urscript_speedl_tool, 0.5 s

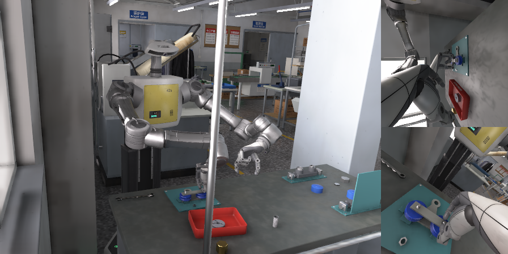R 79 630 1290, -1 100 0, -36 -1 93, 5, tips 17 36 122, 18 66 124, 7 47 80, -11 44 71. L 272 526 1270, -11 64 -76, 99 4 -10, 43, tips 12 -10 134, 16 -91 135, 7 -47 80, -11 -43 71. Camera 678, 1 25 97, 100 -4 0

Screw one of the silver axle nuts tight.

speedl(in_tool([-0.002, 0.002, 0.000, 0.00, 0.00, 0.07]), a=5) # right
rq_move(255) # right
set_thumb([0.002, 0.012, 0.000]) # right
set_index([0.001, -0.008, 0.000]) # right
set_middle([0.000, 0.000, 0.000]) # right
set_ring([0.000, 0.000, 0.000]) # right
speedl(in_tool([0.000, 0.000, 0.000, 0.00, 0.00, 0.00]), a=5) # left
rq_move(148) # left
set_thumb([0.000, 0.000, 0.000]) # left
set_index([0.000, 0.000, 0.000]) # left
set_middle([0.000, 0.000, 0.000]) # left
set_ring([0.000, 0.000, 0.000]) # left
